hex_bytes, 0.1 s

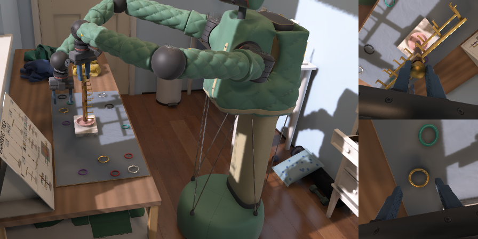R -499 909 1741, 0 100 0, 96 0 29, 62. L -360 711 1601, 0 100 0, -67 0 -74, 26. Base. Camera 973, 4 49 87, 100 -8 0

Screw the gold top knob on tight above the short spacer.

800800800800800800705802806801803804AA6D46800800800
